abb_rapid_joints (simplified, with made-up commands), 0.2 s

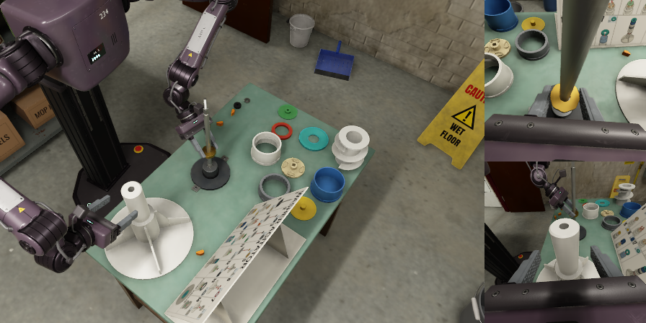R joints 119 76 -138 80 -61 75 -169, 443 -361 977, 0 91 -42, 100 0 0, 81. L joints 90 25 -120 115 -37 -53 144, 488 1 842, 68 -22 -70, -31 -95 0, 44. Torso joints 699. Base. Camera 954 -664 1915, -26 52 -82, 88 48 2
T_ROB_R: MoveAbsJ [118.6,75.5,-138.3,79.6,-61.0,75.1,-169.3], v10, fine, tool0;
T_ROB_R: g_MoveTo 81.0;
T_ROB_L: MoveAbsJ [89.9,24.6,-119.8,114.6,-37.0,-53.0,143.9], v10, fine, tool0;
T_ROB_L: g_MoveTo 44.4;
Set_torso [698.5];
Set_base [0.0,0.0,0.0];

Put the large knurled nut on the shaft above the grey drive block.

T_ROB_L: MoveAbsJ [88.1,22.7,-124.8,111.4,-28.7,-53.3,139.8], v200, fine, tool0;
T_ROB_L: g_MoveTo 34.6;
Set_base [0.0,-0.2,0.0];
